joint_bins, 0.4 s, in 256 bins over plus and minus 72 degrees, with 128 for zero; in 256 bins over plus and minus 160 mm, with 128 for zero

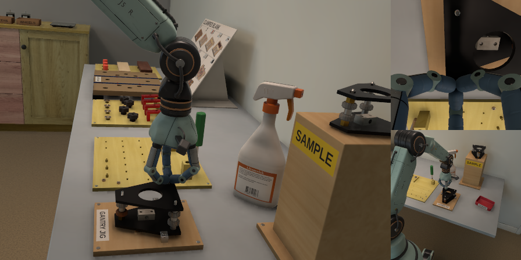R joints 19 24 95 5 50 -162, 468 -165 71, -1 0 -100, -77 64 1, 2, tips 0 -9 132, 8 4 133, -8 5 133. Torso joints 156. Base. Camera 204 -803 440, 41 84 -34, 91 -40 10

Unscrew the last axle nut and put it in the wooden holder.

128 128 128 128 128 118 17 128 122 130 135 132 131 121 132 131 128 128 128 128
